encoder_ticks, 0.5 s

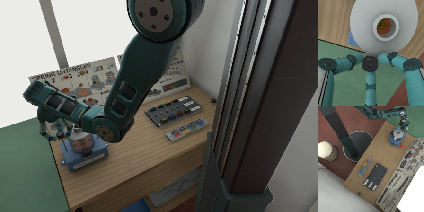R joints 25 20 83 -29 -76 -133, 472 -241 163, -1 0 -100, -31 95 0, 32, tips 0 -25 152, 21 12 152, -21 12 152. Torso joints 824. Base. Camera 107 386 759, -3 -80 -60, -100 3 0
2333,2272,2996,1718,1188,535,32,0,-25,152,21,12,152,-21,12,152,824,0,0,2048

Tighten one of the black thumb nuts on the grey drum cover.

2385,2232,3056,1948,1305,144,33,0,-25,152,22,12,152,-22,13,152,824,0,0,2048
